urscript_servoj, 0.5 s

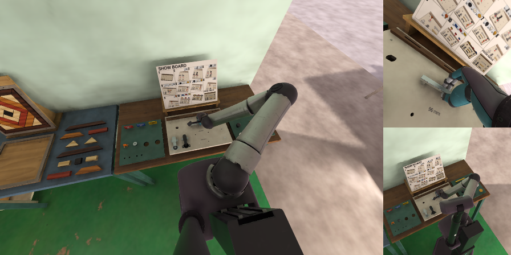R joints 50 77 45 119 23 -46 -69, 494 -20 928, 4 -1 -100, 100 -3 4, 8, tips 15 36 124, 23 59 125, 6 59 125, -10 43 56, -22 42 51. Torso joints 883. Base. Head -12 60. Camera 8 139 1752, 49 -10 -87, -20 -98 0
servoj([0.8676, 1.3359, 0.7926, 2.0802, 0.4035, -0.7969, -1.2033])
rq_move(233)
set_thumb([0.015, 0.036, 0.124])
set_index([0.023, 0.059, 0.125])
set_middle([0.006, 0.059, 0.125])
set_ring([-0.010, 0.043, 0.056])
set_little([-0.022, 0.042, 0.051])
set_torso([0.883])
set_base([0.000, 0.000, 0.0000])
set_head([-0.2013, 1.0494])

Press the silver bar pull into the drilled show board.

servoj([0.8846, 1.3040, 0.8192, 2.1009, 0.4409, -0.7906, -1.2271])
rq_move(208)
set_thumb([0.015, 0.029, 0.124])
set_index([0.024, 0.064, 0.125])
set_middle([0.006, 0.065, 0.125])
set_little([-0.021, 0.042, 0.051])
set_torso([0.884])
